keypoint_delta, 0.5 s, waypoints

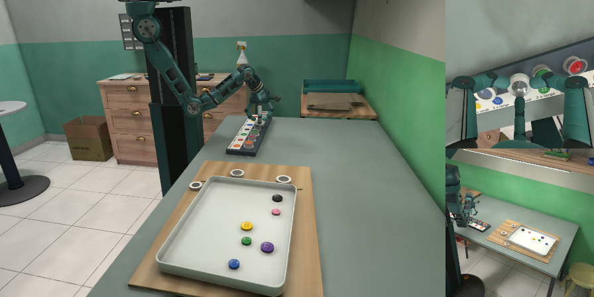R 152 434 1266, 0 100 -1, -90 0 -43, 36, tips 0 -27 137, 23 13 136, -22 13 136. Base. Camera 509, -2 41 91, 100 4 0

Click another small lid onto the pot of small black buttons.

R495506521484500497512500507t500506497i492495495m508496495 B500500500
